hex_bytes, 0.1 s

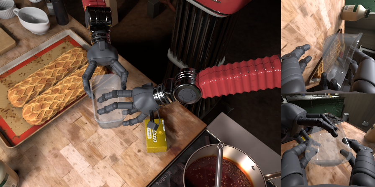R -96 668 461, 13 44 -89, -98 -7 -18, 76, tips 18 -46 146, 18 46 146, -18 42 147, -18 -42 146. L -72 697 412, -83 56 0, -55 -82 -13, 98, tips 18 58 147, 18 -56 147, -18 -56 147, -18 57 147. Camera 810, 1 82 57, 100 -1 0

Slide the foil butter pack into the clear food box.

8008008008008008008408008008008008008008008008008008008008008008008008008001748008008008008008008007EB801800800800
